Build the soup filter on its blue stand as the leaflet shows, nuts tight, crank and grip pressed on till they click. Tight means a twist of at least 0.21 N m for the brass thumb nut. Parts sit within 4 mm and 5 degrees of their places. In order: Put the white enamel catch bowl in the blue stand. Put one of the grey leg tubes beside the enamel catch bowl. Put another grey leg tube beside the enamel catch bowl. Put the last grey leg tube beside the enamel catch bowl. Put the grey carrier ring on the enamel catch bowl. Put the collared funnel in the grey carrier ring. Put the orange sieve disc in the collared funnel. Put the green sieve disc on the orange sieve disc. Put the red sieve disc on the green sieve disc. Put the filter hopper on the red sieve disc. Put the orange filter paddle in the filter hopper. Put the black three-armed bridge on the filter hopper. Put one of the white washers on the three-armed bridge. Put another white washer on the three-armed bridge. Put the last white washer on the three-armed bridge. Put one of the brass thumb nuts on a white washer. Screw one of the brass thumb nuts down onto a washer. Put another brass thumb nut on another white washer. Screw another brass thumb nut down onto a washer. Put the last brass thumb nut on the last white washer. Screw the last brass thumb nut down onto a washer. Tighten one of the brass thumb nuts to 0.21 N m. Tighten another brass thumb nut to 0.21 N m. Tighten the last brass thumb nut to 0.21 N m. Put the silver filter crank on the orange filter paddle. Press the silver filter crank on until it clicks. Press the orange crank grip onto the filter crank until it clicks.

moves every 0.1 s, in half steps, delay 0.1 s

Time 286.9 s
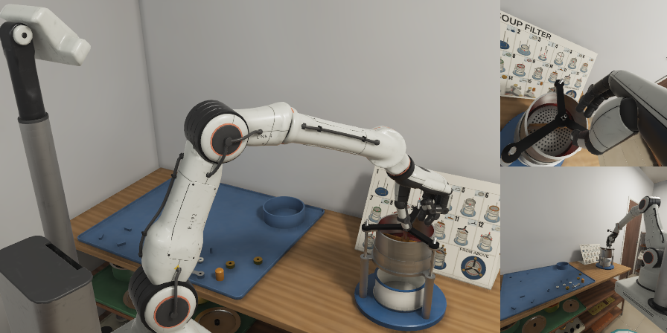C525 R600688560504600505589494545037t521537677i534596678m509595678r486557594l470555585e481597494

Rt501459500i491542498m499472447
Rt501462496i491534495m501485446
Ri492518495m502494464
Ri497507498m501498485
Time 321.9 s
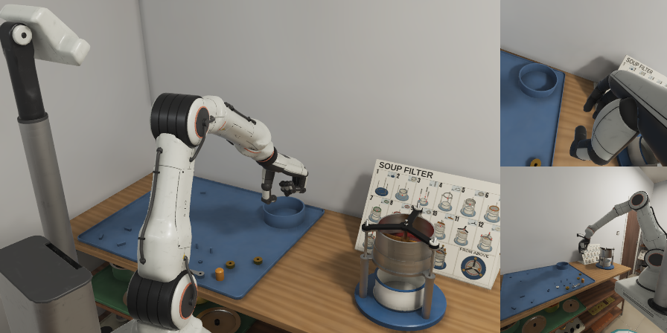C525 R510709628496600506579500562018t524538655i524595657m509562606r486557594l469555584e460597512

R387550506498502499500
R387550505498504499500
R383552505496504500500
R387550506496502500500
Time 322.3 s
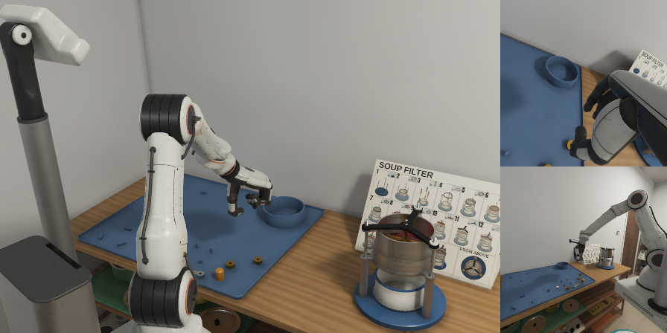C525 R484720629498600504580500559018t524538655i524595657m509562606r486557594l469555584e453599517

R387550506498502499500
R387550505498504499500
R387550505
R388550507497502501500
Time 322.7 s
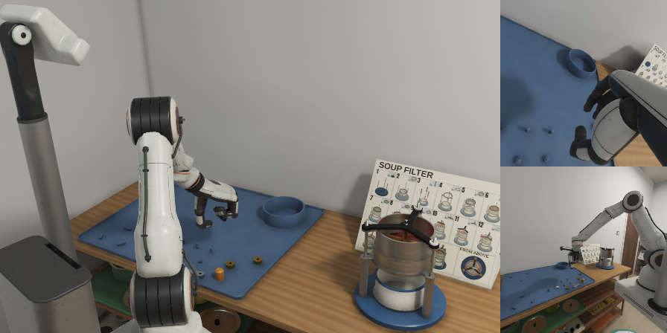C525 R459732631499600502582499557018t524538655i524595657m509562606r486557594l469555584e444603525

R395546508496502498500
R404542505498504499500
R416536504497502501500
R432530506
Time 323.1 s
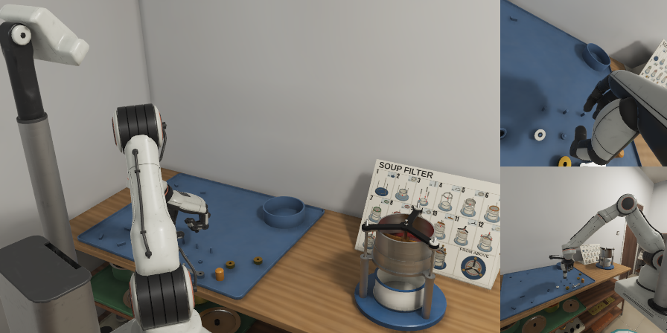C525 R438742632501600500583499555018t524538655i524595657m509562606r486557594l469555584e434610533

R447524508
R460518507
R472512505
R486506503
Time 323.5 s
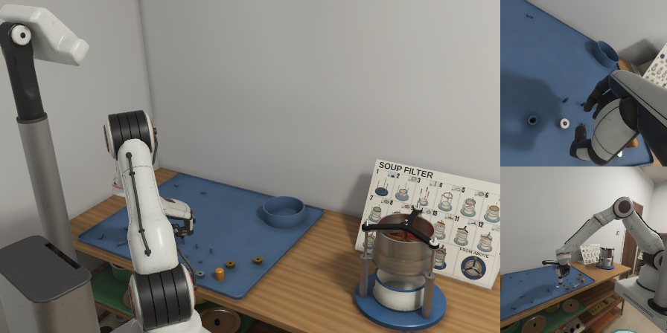C525 R429746634500600499583500555018t524538655i524595657m509562606r486557594l469555584e430614536

hold
R501496498
hold
hold
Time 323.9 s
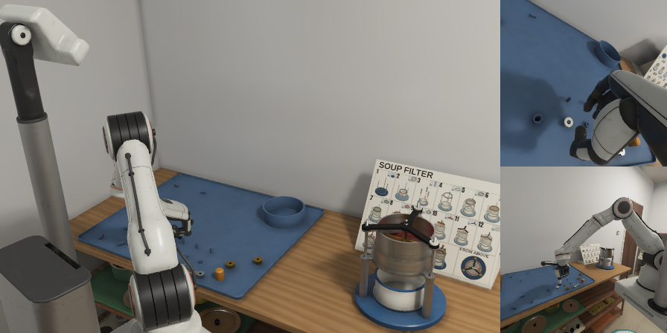C525 R428746634500600500583500556018t524538655i524595657m509562606r486557594l469555584e429615537

hold
R503498499
hold
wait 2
R498508504
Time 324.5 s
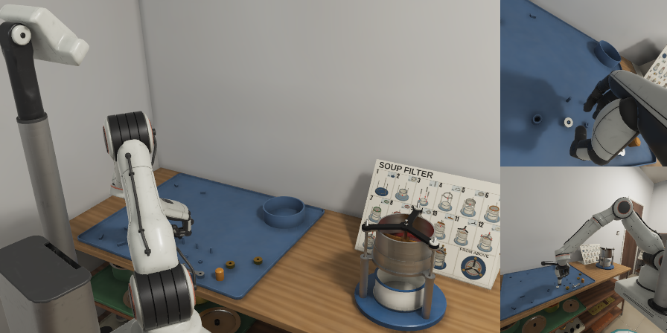C525 R428747634500600500583501556018t524538655i524595657m509562606r486557594l469555584e429615537

R494518508
R493530510
R494534508
R496532505
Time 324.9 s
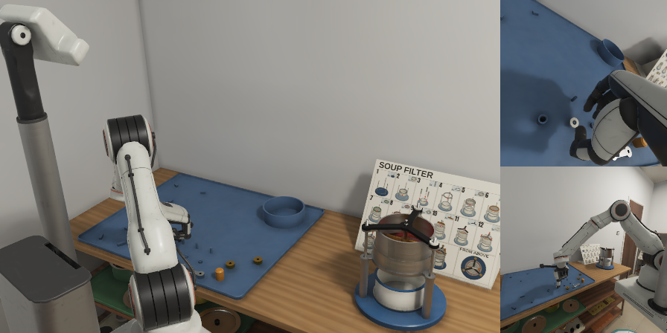C525 R427753637500600499583501555018t524538655i524595657m509562606r486557594l469555584e427619541

R500528500
R501520498
R501512498
hold
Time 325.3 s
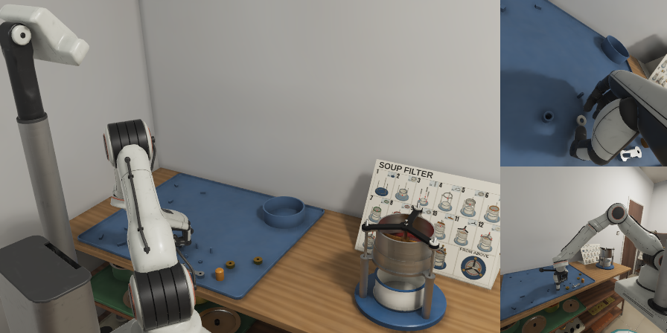C525 R427758637500600499583501556018t524538655i524595657m509562606r486557594l469555584e427622543

hold
hold
Rt500505500i500495500
hold
Ri500494500
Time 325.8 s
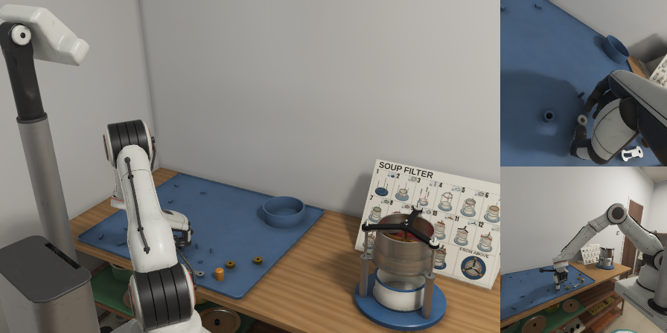C525 R427758637500600500583500556013t524542655i524591657m509561606r486557594l469555584e427622543

Rt500502500i500494500
Ri501494500
Rt500502500i501494500
Rt500503499i501494499
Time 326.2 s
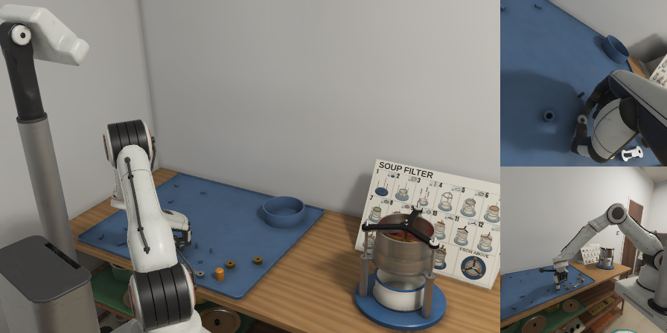C525 R427758637500600500583500556007t524545655i525585657m509561606r486557594l469555584e427622543

Rt500504499i500494499
Rt500500499i500498499
Rt501502499i501497498m500500498r500500498l501500499
Ri501496498m500499495r500500496l501501496
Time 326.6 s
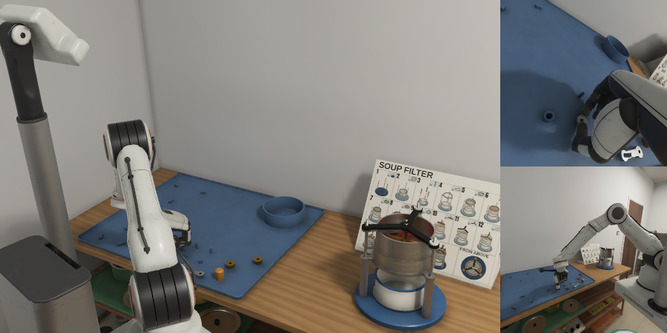C525 R427758637500600500583500556005t524546654i526582657m509561605r486557593l470555584e427622543

Rt501504499r500500496
Rt500504499i500496499m500500495r500500496l501501496
R501500498m500500495r500500496l500501497
Rm500500496r500501496l500501497
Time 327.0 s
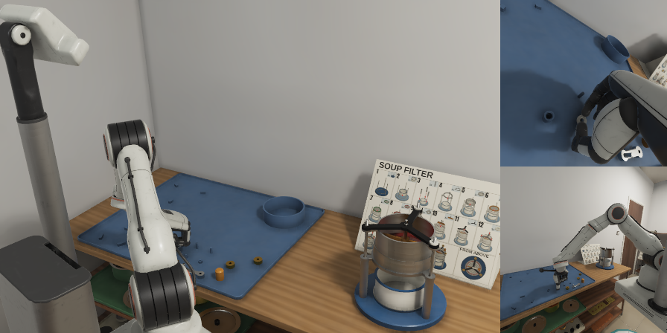C525 R427757637500600500583501556004t524546655i526581657m509561598r486557588l470557579e427622543

Rm500501496r500501496l500501497
hold
R502498496m500502498r500502498l500500498
R503492497
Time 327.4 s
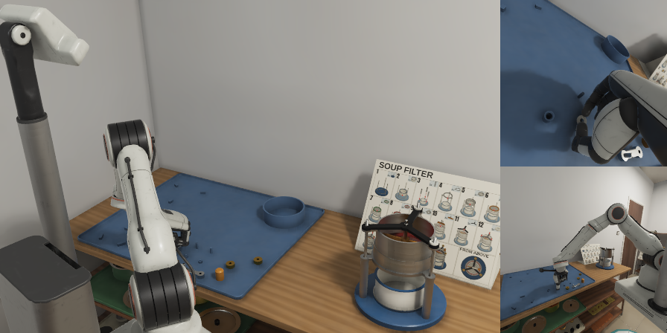C525 R427757637500600500583501556005t524546655i526581657m509562594r486558584l469558576e427622543

R506484496
R509476495t501506498i501495499m500500499r499501499l501501499
R525468487502498501500m500500497r499501497l501501498
R553462472502496501500
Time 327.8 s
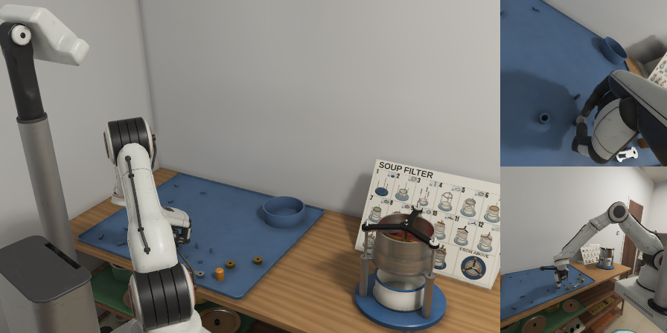C525 R429753636500600500583500556005t524546655i526581657m509563592r486560582l469558574e429618540

R580456460502494501500
R594452453502492501500i501496497m500501498r500501498l500501499
R600450449501492503500
R603448446501492503500
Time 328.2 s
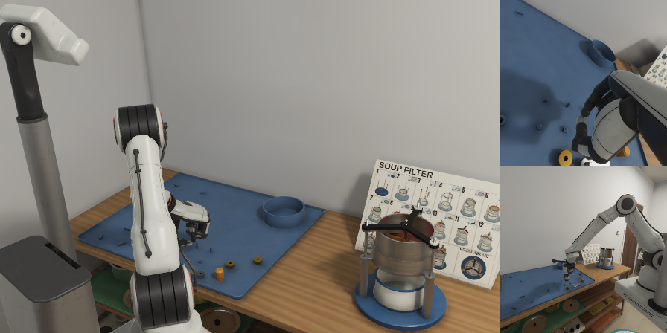C525 R449743627498600502579500561005t524546655i526580657m509564589r486561580l469560572e440606529

R604448449502492501500
R602450450502492501500
R600450449500492500500
R602448448500492500500
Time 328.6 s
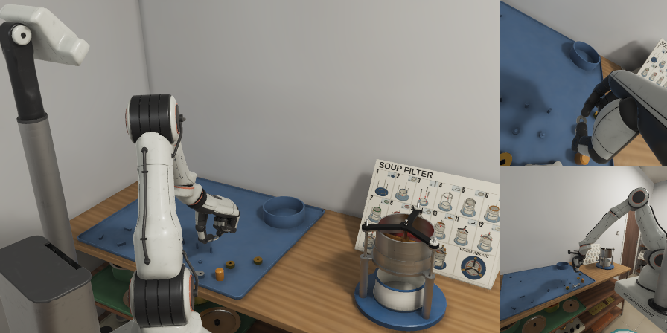C525 R471732616497600503575501566005t524546655i526580656m509564589r486561580l469560572e450596513

R602448448502492501500
R602450448502492501500
R596452452500494500500
R583458459500494500500
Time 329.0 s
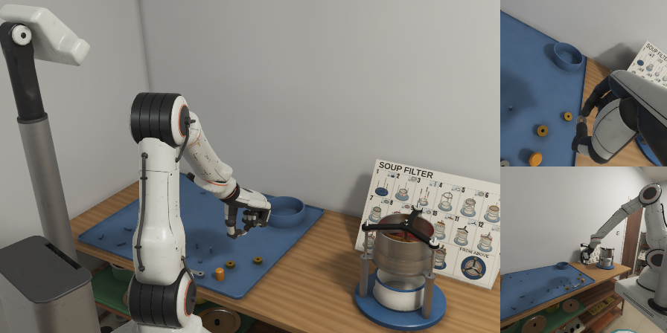C525 R491723606495600504571500570005t524546655i526580656m509564589r486561580l469560572e454593501

R575462462500494500500
R569464464500494500500
R566466467500494500500
R561468469500496500500
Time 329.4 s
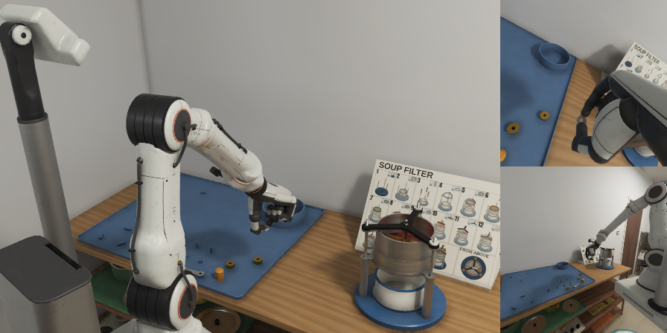C525 R507715599494600505568500574005t524546655i526580656m509564589r486561580l469560572e455591492

R562468467500496500500
R562466467500494500500t501507497i500497499
R565466469500494500500
R567466465499494502500
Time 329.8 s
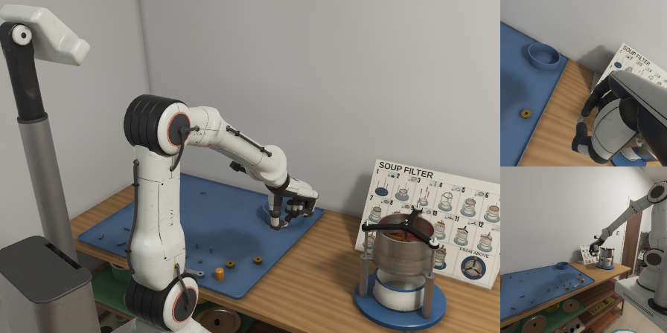C525 R522707591494600505564500576005t524546655i526581657m509564589r486561580l469560572e456590487

R578462459501492503500
R591454454502492501500
R598452452502492501500
R598452452502492501500
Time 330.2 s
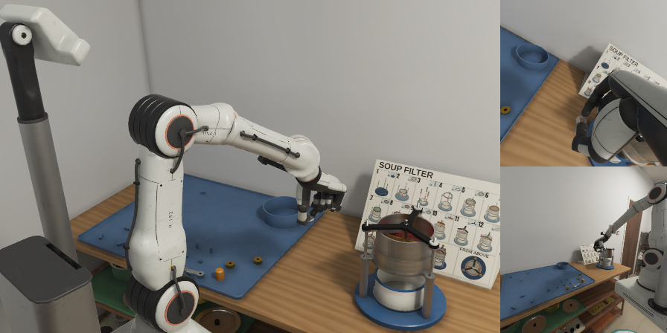C525 R538699583492599506561500580005t524546655i526581657m509564589r486561580l469560572e458590487

R596452452500492500500
R589456455499492502500
R577466461499494502500
R569474466500494500500
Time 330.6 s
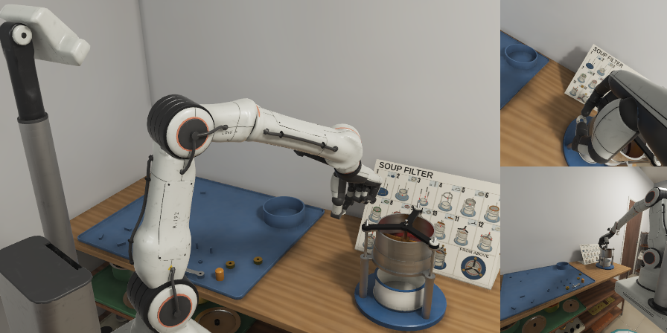C525 R560688573490599506555500583005t524546655i526581657m509564589r486561580l469560572e468592489

R555492473
R542506479
R529512482
R520508489
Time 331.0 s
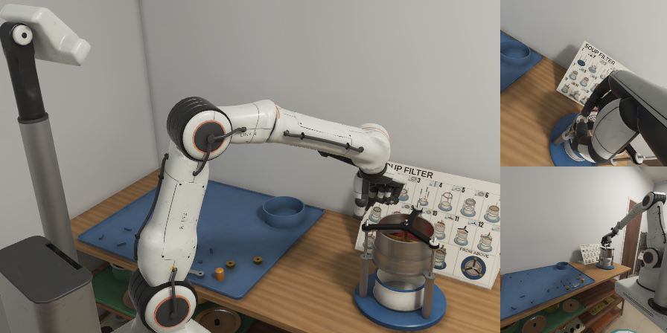C525 R571688568490599506554500584005t524546655i526581657m509564589r486561580l469560572e474594490

hold
R501500498
hold
hold
hold
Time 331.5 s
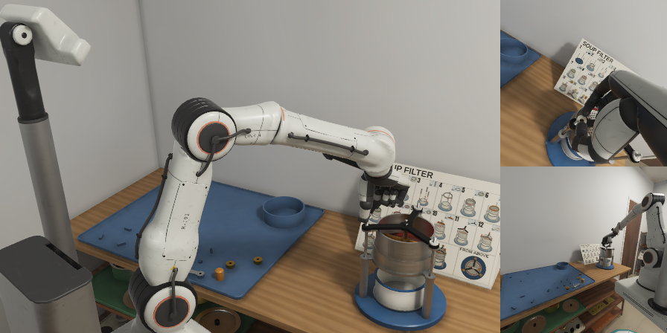C525 R572689567490599506554500584005t524546655i526581657m509564589r486561580l469560572e475594491

hold
R496498498
R496498498502500501500
R496498498
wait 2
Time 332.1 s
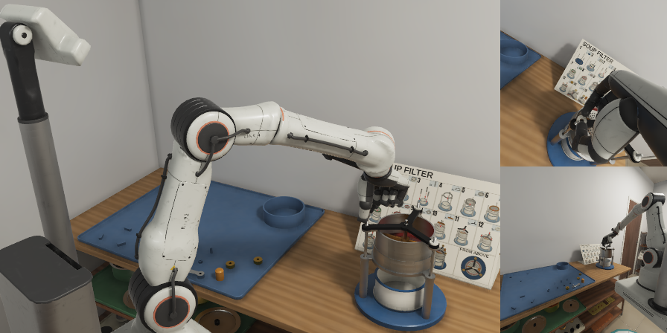C525 R572689567490599507554500584005t524546655i526581657m509564589r486561580l469560572e475594490

hold
R500500500501500503500
R499504502
R499506502502500505500
R499506502
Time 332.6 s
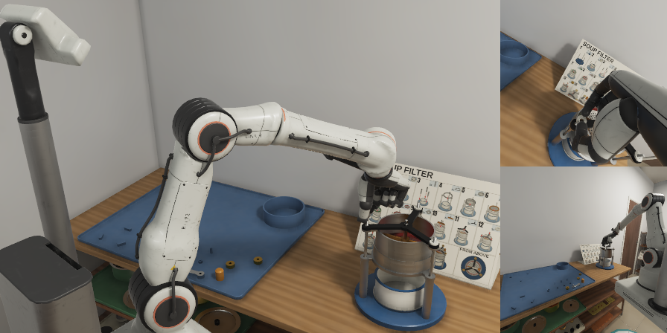C525 R571690568488599507554500584005t524546655i526581657m509564589r486561580l469560572e477595491

R502506501501500503500
R500508500
R499508497
R497510497
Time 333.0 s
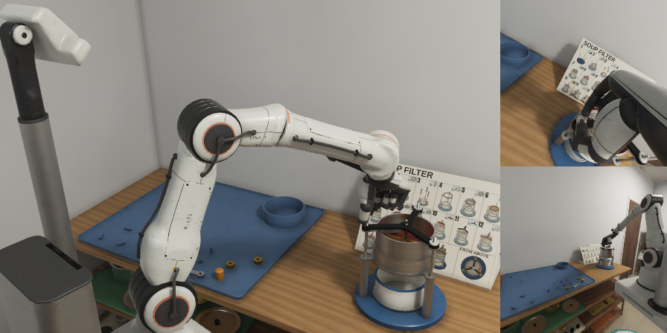C525 R572692568486599508554501584005t524546655i526581657m509564589r486561580l469560572e478595492

R498508499
R498510499
R496512498
R496512498
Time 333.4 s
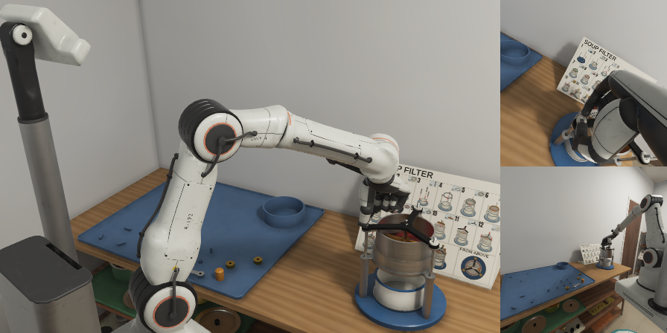C525 R572694568486599508554501584005t524547655i526582657m509564589r486561580l469560572e479596492

R496510498
R496510498
hold
hold
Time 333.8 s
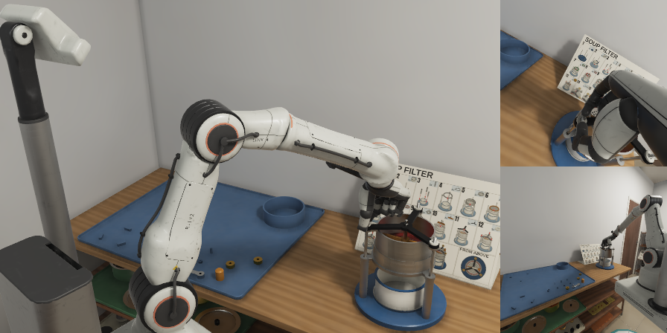C525 R572696568486599508554501584005t524547655i526582657m509564589r486561580l469560572e479596492

hold
Rt501503498i500498499
Rt500499500i500499500
Ri500501500
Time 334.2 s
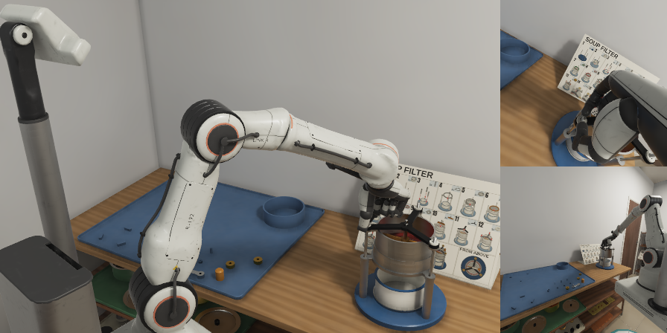C525 R572697568486599508554501584005t524547654i525582657m509564589r486561580l469560572e479596492

R499498497t500498500i500502500
Rt500497500i500503500
Rt500494500i499507500m500499505r500499502l500499502
Rt500492500i499510499m500498510r500499505l501497507
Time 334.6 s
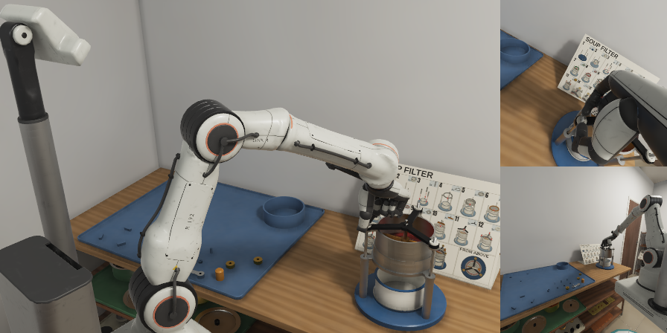C525 R572697568486599508554501584011t524543655i525586657m509564590r486561580l469559573e479596492

R498498499t500495500i499508499m500497511r500498505l501498505
Rm500500508r500498509l501498507
Rm500500506l501499506
Rt500501500r500499507l501499505
